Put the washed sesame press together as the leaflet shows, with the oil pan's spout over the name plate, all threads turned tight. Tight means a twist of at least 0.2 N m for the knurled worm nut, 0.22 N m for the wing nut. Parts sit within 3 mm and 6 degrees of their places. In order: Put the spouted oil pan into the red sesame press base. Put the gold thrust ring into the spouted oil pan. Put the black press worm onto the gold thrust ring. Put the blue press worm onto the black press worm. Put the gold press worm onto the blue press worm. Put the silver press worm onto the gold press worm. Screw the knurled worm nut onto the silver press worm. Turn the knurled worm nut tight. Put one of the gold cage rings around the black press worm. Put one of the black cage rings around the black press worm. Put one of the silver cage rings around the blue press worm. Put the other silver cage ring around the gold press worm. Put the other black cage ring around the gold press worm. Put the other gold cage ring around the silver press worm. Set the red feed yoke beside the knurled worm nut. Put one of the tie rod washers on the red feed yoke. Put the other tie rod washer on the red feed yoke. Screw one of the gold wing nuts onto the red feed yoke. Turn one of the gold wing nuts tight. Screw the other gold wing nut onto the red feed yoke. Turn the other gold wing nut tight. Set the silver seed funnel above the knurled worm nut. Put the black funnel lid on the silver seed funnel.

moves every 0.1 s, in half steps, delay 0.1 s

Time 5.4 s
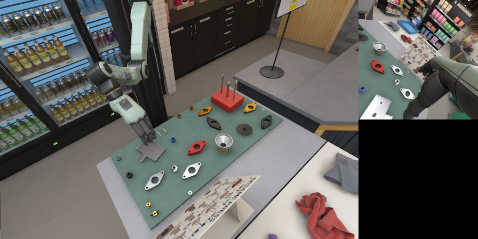C547 R448641366500600500574500433115t519487648i527625649m505626650r484626645e433625457

hold
R500506502500504500500t500503501i500497501m500496500r500497500
R499516506500512500500t500508502i500495501m500497500
R496534515500526498500t500501500i500499500m500499500r500499500
R495554523500540498500t500505501i500498500m500498500r500499500
R494566527500548498500t500498500i500501500m500499500
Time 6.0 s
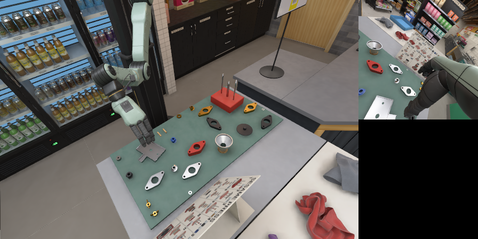C547 R448646368501600500563499423112t519492649i527622650m505623650r484624645e433629461

R492572529500554498500
R492576529500556498500
R494576529500556498500t500499500
R492576531500556498500
R492576531500554500500
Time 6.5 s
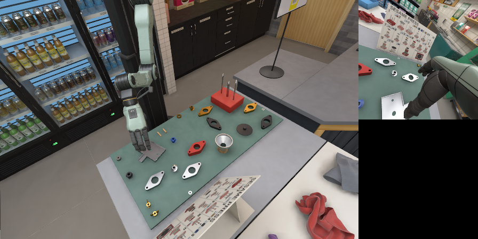C547 R445667376504600499516499401113t519490648i527622650m505622650r484623645e439644482

R492576529502554500500
R494576529502556498500
R494574529500554498500
R494570527500552500500
R495556521500542500500
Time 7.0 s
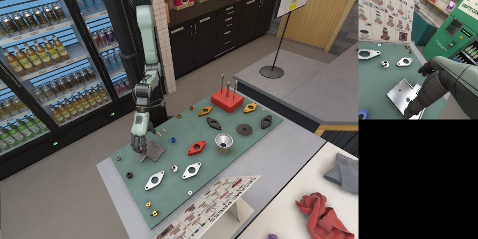C547 R443687384505600498464500407113t519490649i527622650m505622650r484623645e443651498

R496538515500526500500
R497520508500514500500
hold
hold
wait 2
Rm500512499
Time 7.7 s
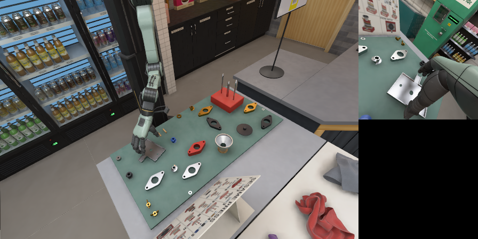C547 R442695387505600497447500415113t519490649i527622650m505622650r484623645e445652502

Rm500517497
Rm500517496
Rm500517494
Rm500516494
Rm500513495
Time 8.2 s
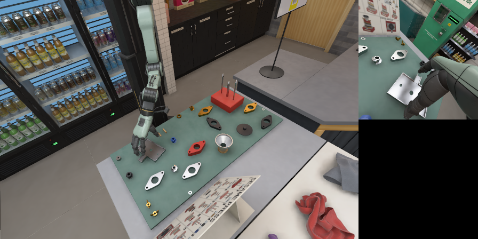C547 R442695387505600497448500415115t519490649i527622650m505643646r484623645e445652502

Rm500509497
Rm500507498
Rm500506498
Rm501506497
Rm501506497
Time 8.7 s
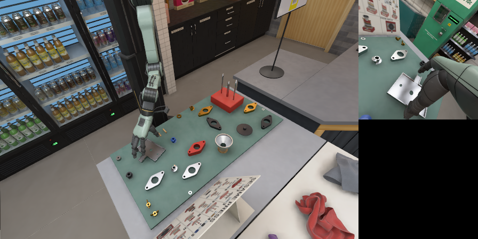C547 R442695387505600497448500415115t519490648i527622650m505661639r484623645e445652502

Rm500504498
R500502500
R502514500
R502528498
R502546498
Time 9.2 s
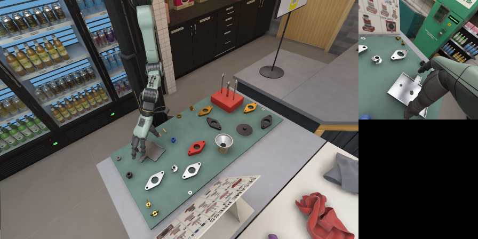C547 R443696387505600497448500415115t519490648i527622650m505666637r484623645e445652502

R502554500
R502546502
R500530500
R500514500
hold
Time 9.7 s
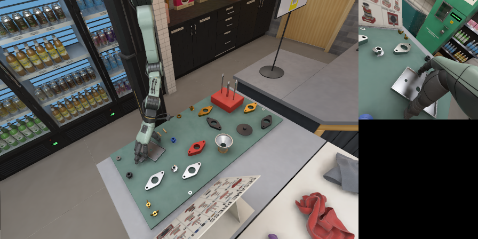C547 R443707387505600497447500415115t519490648i527622650m505666637r483623645e445653502

hold
Rt502506500i500503498r500501500
Rt503511501i500495501
Rt503526503i501483503
R500500500t503533503i503483503r501496500
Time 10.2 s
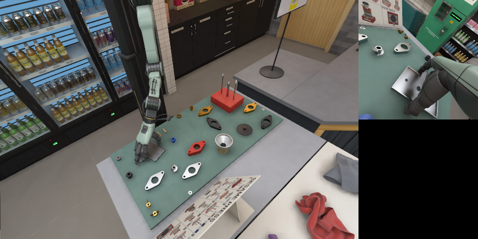C547 R443708387505600497447500415115t522499649i528620650m505666637r483623645e445653502

Rt502533502i502483502r501486502
Rt501533500i502483501
Rt499534500i502482502r500492501
Rt498534499
Rt497534499
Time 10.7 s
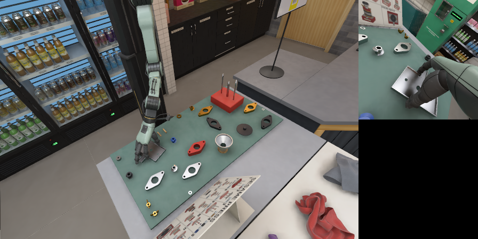C547 R443707387506600498447501415113t522509652i531614652m505666637r484613647e445653502

hold
Rt497534499
Rt497535498
R498502498
R498490498
R498474498
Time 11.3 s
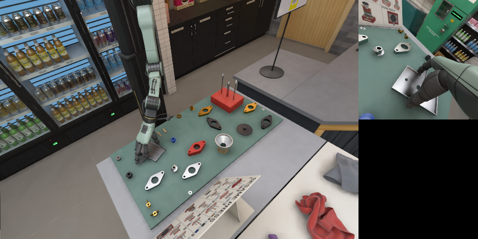C547 R443707387506600498447502415112t520510653i532616651m505666637r484615647e445652502

R498462498
R500460500
R500470500t501532498
R500484500
hold
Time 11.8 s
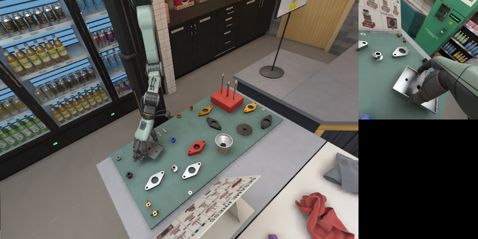C547 R443700387505600497447500415111t518512653i532617651m505666637r484618646e445653502

hold
B497500500
B488500500
B476500500
B465500500
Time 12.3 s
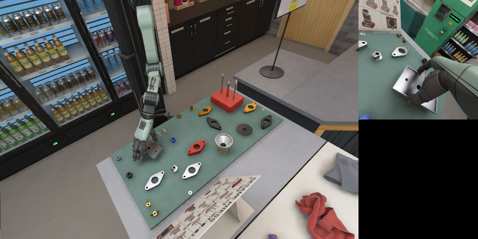C547 R442700388505600497448500415111t518512652i532617651m505666637r484618646e443652503

B456500500
B450500499
B447500499
B446500500
B449500500
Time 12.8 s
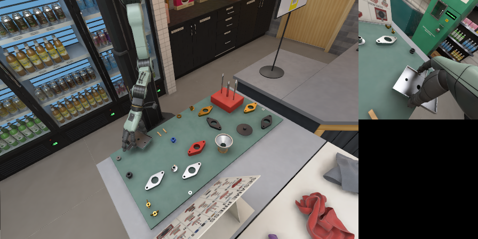C547 R423700405505600497447500415111t518512652i532617651m505666637r484618646e425652520

B456500500
B466500500
B476500500
B488500500
B497500496
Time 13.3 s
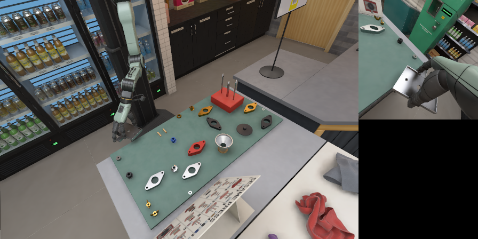C547 R406700420506600497447500415111t518512652i532617651m505666637r484618646e409653535

R504498497 B501500488
B501500477
R496496501 B500500467
B500500458
R496494503 B500500451
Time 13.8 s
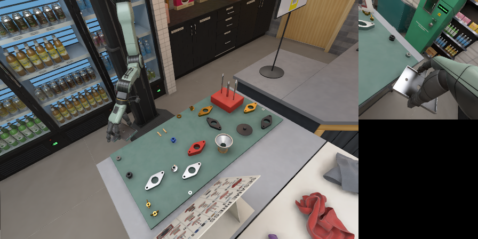C547 R396700419505600497442500419111t518512652i532617651m505666637r484618646e406652534

B500500445
B500500441
B500500439
R498496502 B500500438
R498496502500502502500 B500500439
